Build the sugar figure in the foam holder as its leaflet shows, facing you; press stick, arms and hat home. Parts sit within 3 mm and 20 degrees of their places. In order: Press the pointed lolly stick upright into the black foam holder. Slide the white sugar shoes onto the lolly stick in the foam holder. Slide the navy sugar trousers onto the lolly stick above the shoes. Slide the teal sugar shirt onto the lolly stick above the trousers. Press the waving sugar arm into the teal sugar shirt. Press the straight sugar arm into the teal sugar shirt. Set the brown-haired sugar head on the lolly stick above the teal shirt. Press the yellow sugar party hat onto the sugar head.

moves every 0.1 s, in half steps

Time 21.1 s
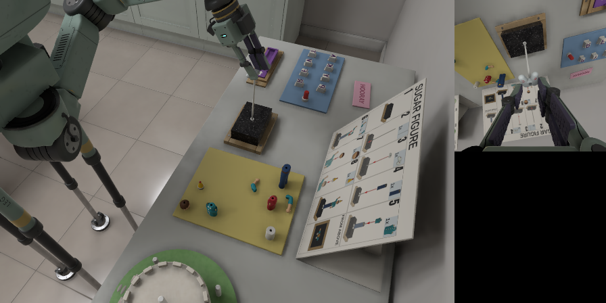C553 R515630415546586479556489582028e406609452

R500514500
R500510500
hold
hold
hold
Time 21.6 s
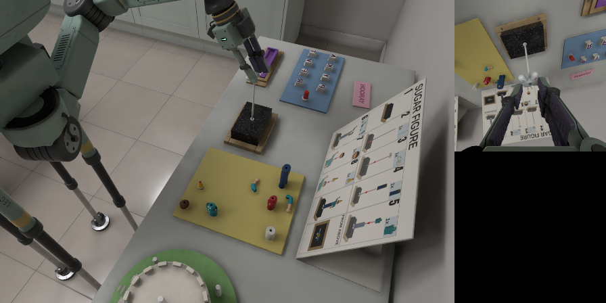C553 R515632415547586479556489582028e405610453

R500514500500498498500
R500530500
R500552500
R500568500
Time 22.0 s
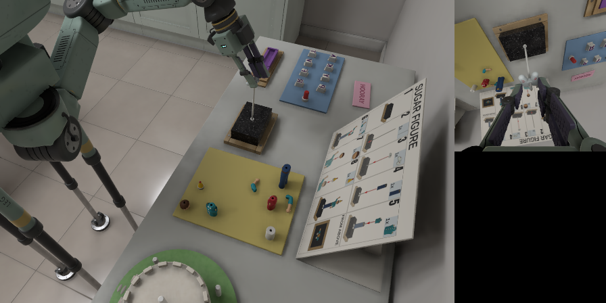C553 R515638416547586480556488582028e404612454

R500576500
R498580500
R498584500
R500580500
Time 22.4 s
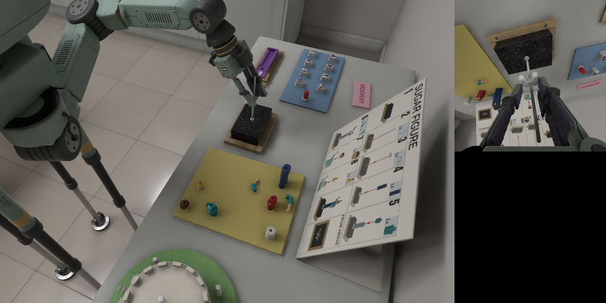C553 R515655415547586480556489582028e402620456

R500576500e497544510
R500566500e497538508
R500552500
R500530500
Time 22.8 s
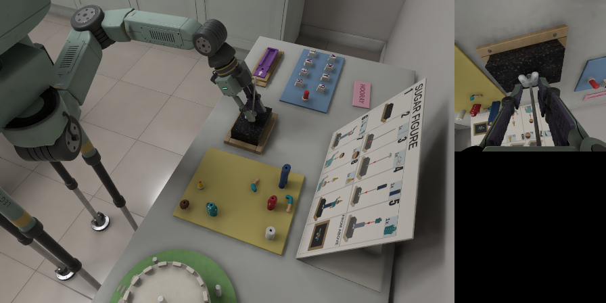C553 R515669415548586480556489582028e401627458

R498516500
R500504500500500500510
hold
hold
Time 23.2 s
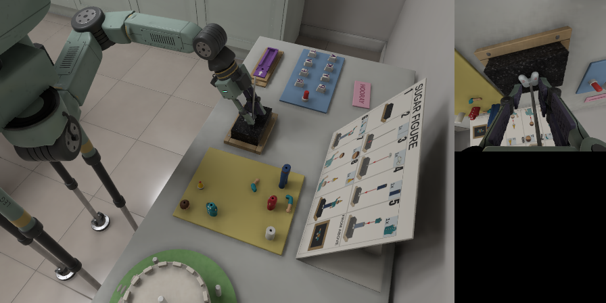C553 R515671415547586480556489582034e401628458

hold
R500500500
hold
hold
Re500512502
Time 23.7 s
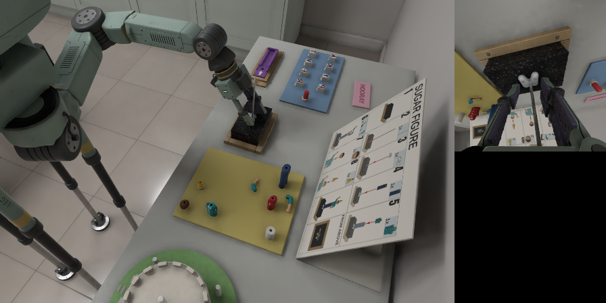C553 R515671415547586480556488582039e401628458

Re506530503
Re506544505
R498500502e506542503
R487488509e490522503
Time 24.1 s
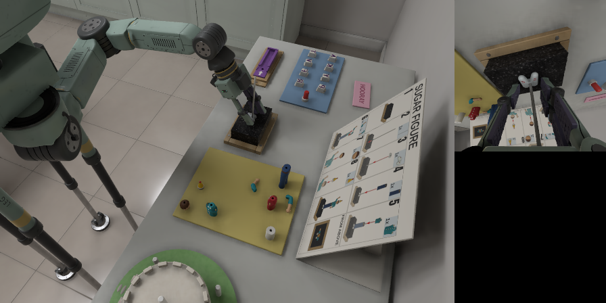C553 R515671416547586480556489582039e402635459

R469474519500502500500e472504502
R456462526508514495500
R450460524515530491500
R449460510523546488500e462518501
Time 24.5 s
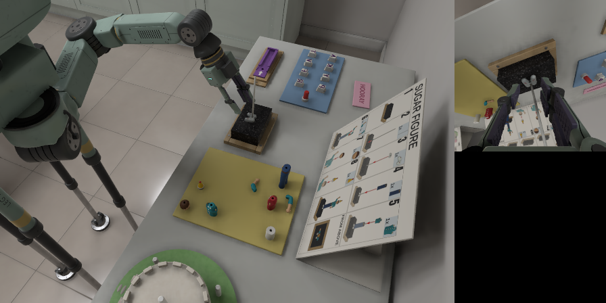C553 R505663421549585479566480572039e394636459

R451462492529558484500e480552504
R456466474533564481500e494552500
R462468459533566481500
R473474446533564481500
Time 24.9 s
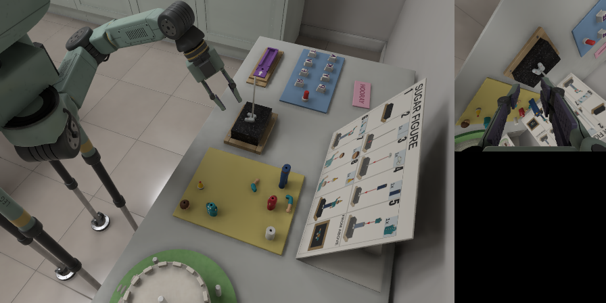C553 R496655414550583477586457528039e390644459

R487478439535564481500e510482501
R501482436534564479500e522480500
R510484433534564479503e536488501
R519490436532562479500e552500498
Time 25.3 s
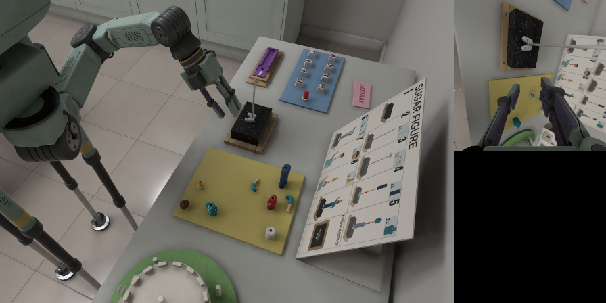C553 R497652400551582475579443475041e395641459

R527494440532562479500e558496495
R533498441534562477500e562500493
R537500443534562475500e559500491
R542504446534560475500
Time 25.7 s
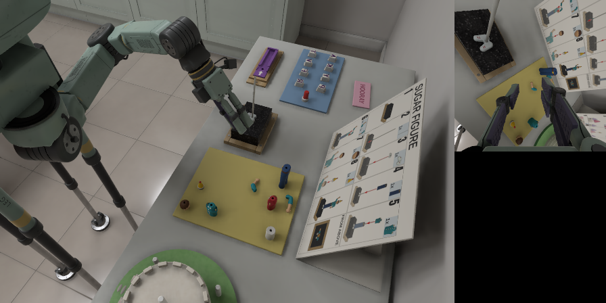C553 R504651388552581472547445431042e408640458

R546506450536560475500
R546510454536560475500
R549514456534560475500
R549518460534558475500
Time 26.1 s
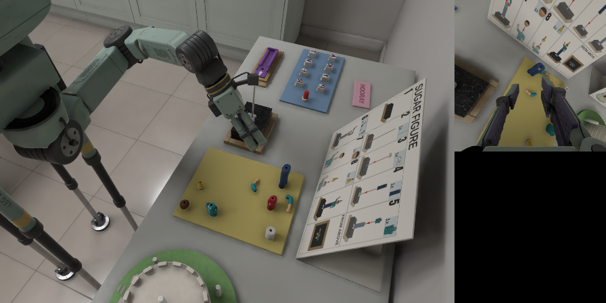C553 R515654378553579469502463407042e421640455

R551524462536560473500
R548530468536558473500
R544536470536556473500
R532532479528544478500
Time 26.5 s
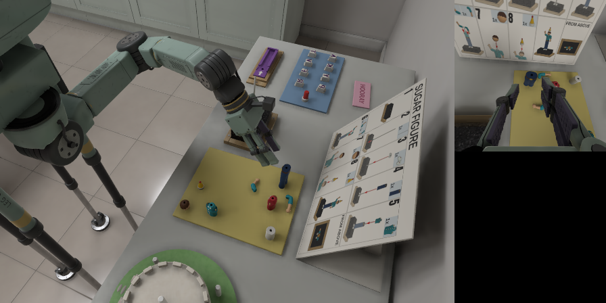C553 R525661371554577468458492410042e430643452

R519522488517528485500
R508512497509516491500
R504506498
R502502500502502500500
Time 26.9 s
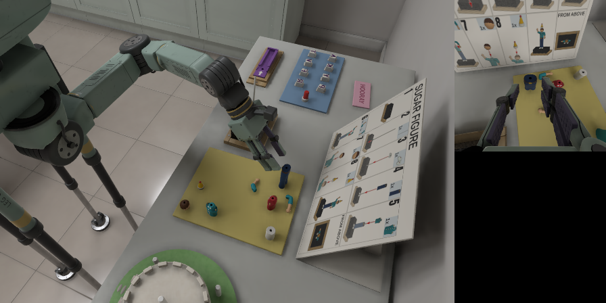C553 R527663370555577467448500414042e432644451

hold
hold
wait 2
R509518491
R521534484500498500500
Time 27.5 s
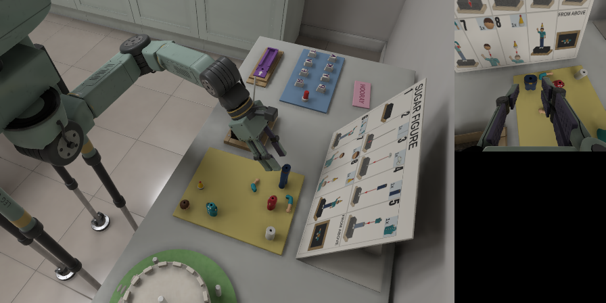C553 R527664370555577467448500414042e433645451

R527538482
R523534484
R521530486
R517524491
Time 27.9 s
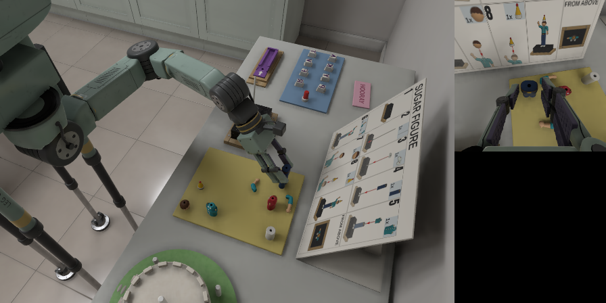C553 R533672366555577467449500414042e437648448

R512514495
hold
R500500500
R498500500500500498460
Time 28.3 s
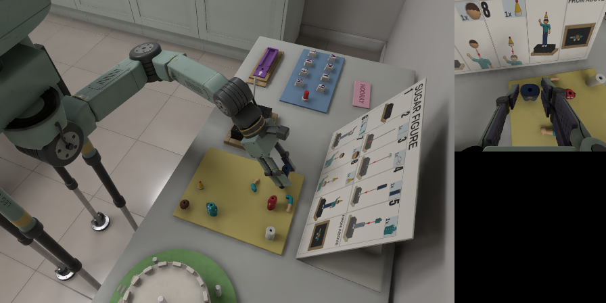C553 R534674365555577467449500414042e438649447

R500500500500500498460
R500500500500500500460
R500500500500500500462
hold
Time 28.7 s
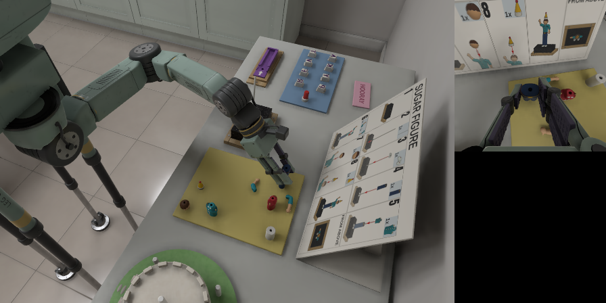C553 R534674366556576467449500414030e438649448

hold
hold
hold
hold
hold
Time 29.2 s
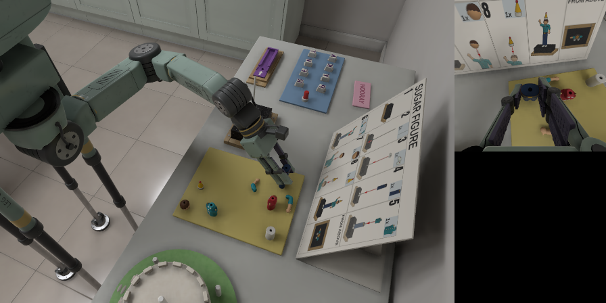C553 R534674366556576467449500414029e438649448

R500478500
R500456500
R498446502
R497442508500498500500
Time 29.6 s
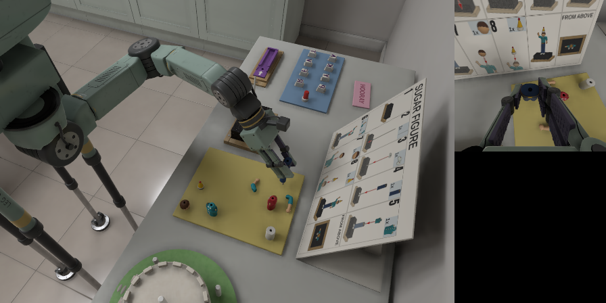C553 R534665366556576467449500414029e438645447

R491430531500496502500
R482414554500494502500
R474406570500494500500
R471406581500494500500
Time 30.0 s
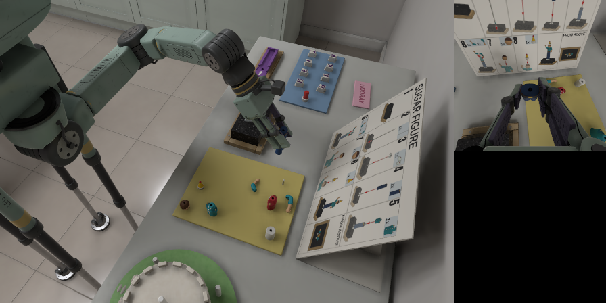C553 R529647378557576470453500412029e433636450

R467406591500494500500
R466410595500492500500
R466416597500492500500
R464420601500492502500
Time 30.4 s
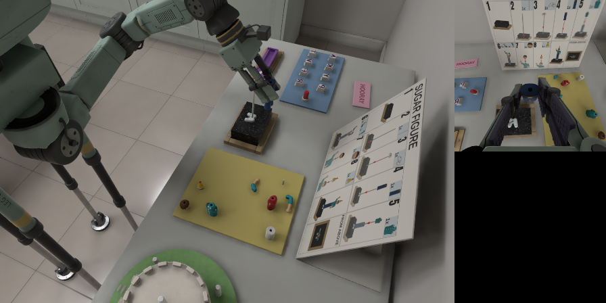C553 R522627398558576472457500409029e422630454

R466436595500494502500
R467452589500494500500
R478478568
R486500543500498500500
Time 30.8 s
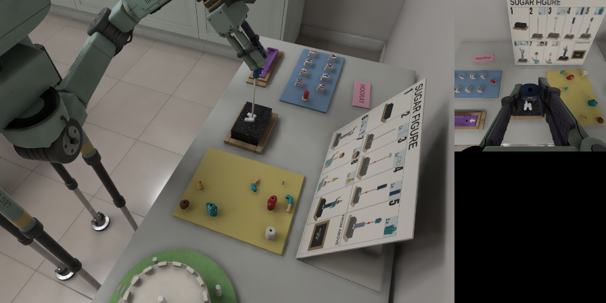C553 R515619414559576474460500408029e413627456

R494510521
R497506508
hold
hold
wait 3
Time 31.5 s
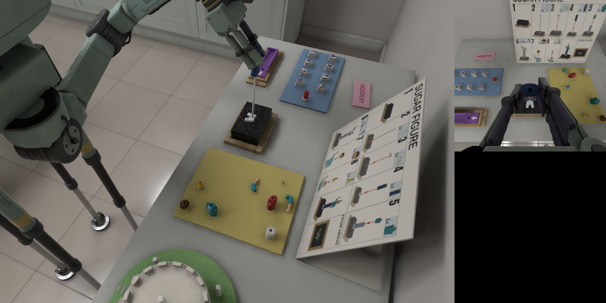C553 R515620416559577475461500408029e411629457

R502508502
R502514502
R502516500
R500514500
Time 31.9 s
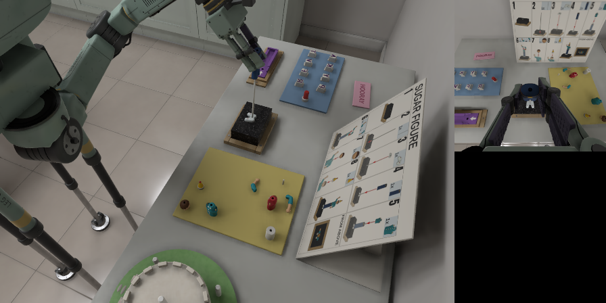C553 R515623416559577474461500408029e411630457

R500510500
hold
hold
hold
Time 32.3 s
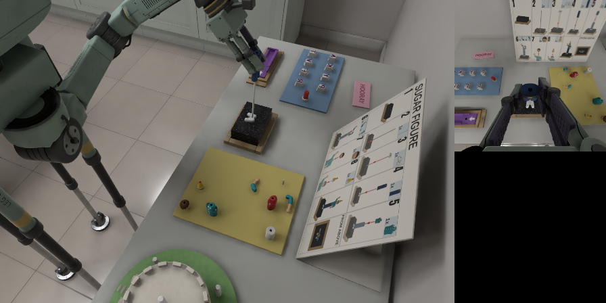C553 R515624416559577475461500408029e411631457

R498516502500498500500
R498538502
R498564500
R500582500
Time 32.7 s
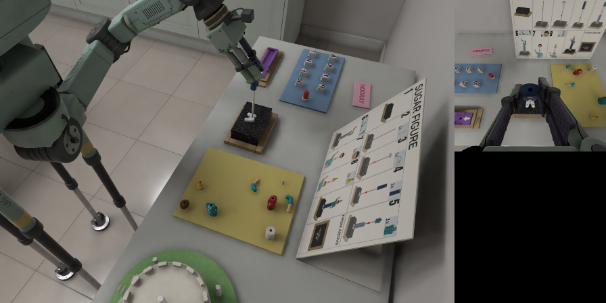C553 R515634416559577475462500408029e409636458

R500592500
R498594500
R498588500
R498582500
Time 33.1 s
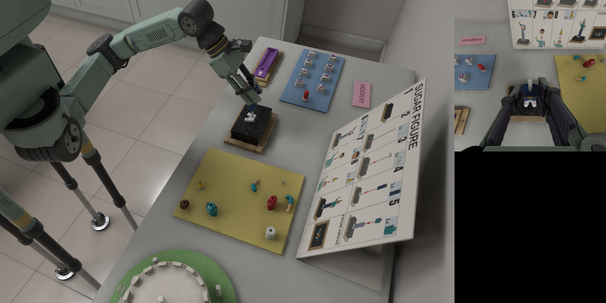C553 R515653416559576475462500408029e404649459

R500562500
R500540500
R498518500
R498506500502498500512
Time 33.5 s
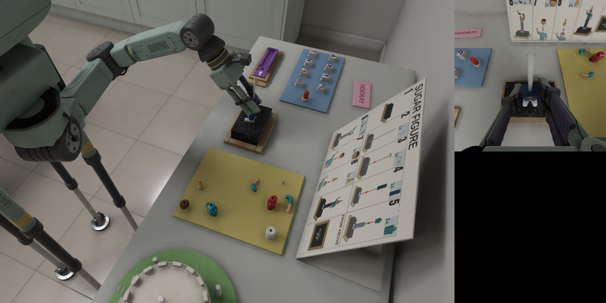C553 R515661416560576475462500408029e402655458

hold
R500500500500500500500
hold
hold
hold
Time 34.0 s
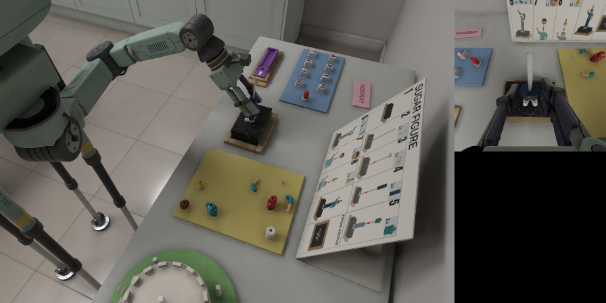C553 R514661417560576476462500407041e402655458

R481496508
R457494514500496502500
R440492507499488508500
R437492487495478512500
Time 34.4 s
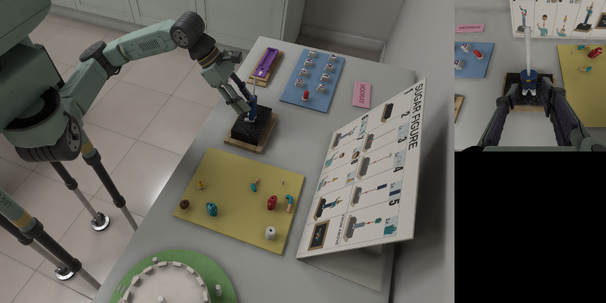C553 R507660418559578478466499406041e395654459

R438494451494468519500
R439498419494460523500
R447500396496456522500e546424500
R459504387496454522503e576412494
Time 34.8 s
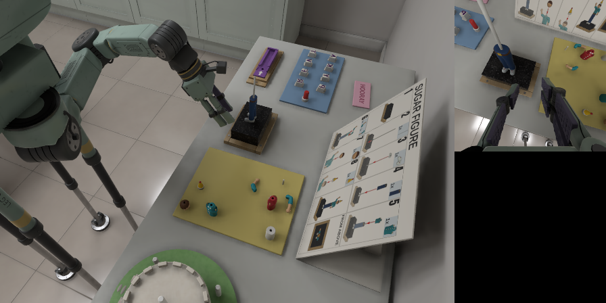C553 R494659403552585490494492401041e397643459

R466506382496452520500
R470508382498450518500
R476508382497450516500
R480512377497450514500
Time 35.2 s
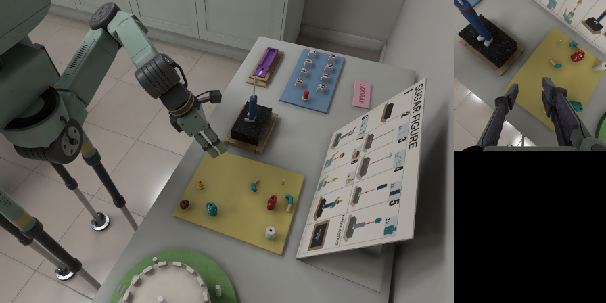C553 R488661377541591505531492405044e421620452

R484516379501450512500
R484518383503448512500e637424382
R487520389503450510500e634468378
R492524400502456506500e611490386
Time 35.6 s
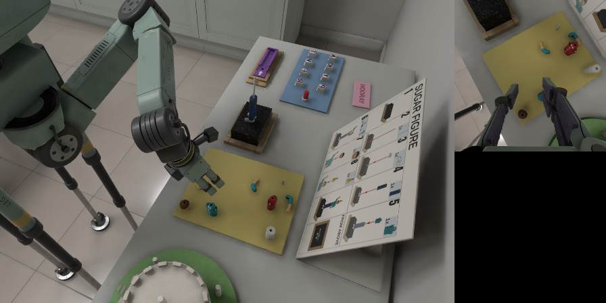C553 R485665352528594520564498423044e451605428

R494528430502468504500e571496416
R497524458500478502500
R501516482500488500500
R501508492
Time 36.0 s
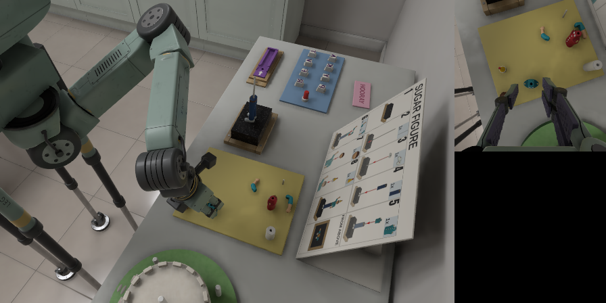C553 R484670342522594527577500436044e461604415

hold
hold
hold
hold
hold
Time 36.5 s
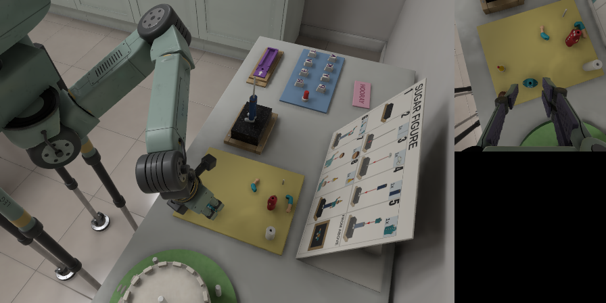C553 R484670341522594527577500436044e462604415

R504522506498500502500
R509542511
R511546513
R509538509
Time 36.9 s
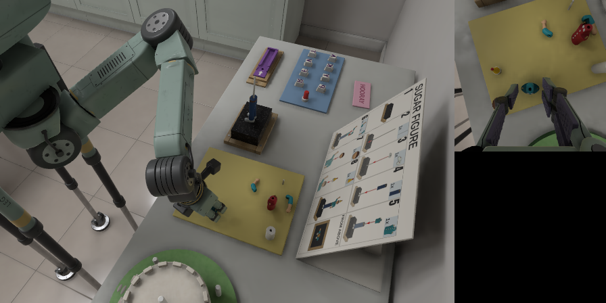C553 R486678343521594526577500436044e462607416

R504520506
R502506502
hold
R500500500500500500460
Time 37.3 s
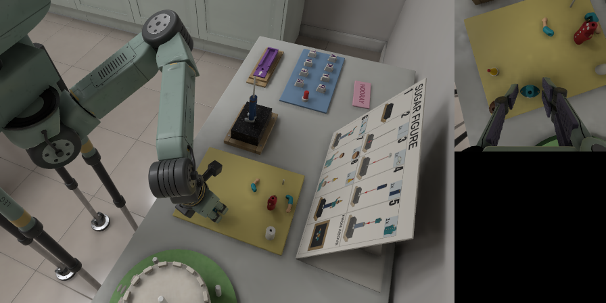C553 R487679344521594526577500436044e463608417

R500500500500500500460
R500500500500500500460
R500500500500500500463
hold
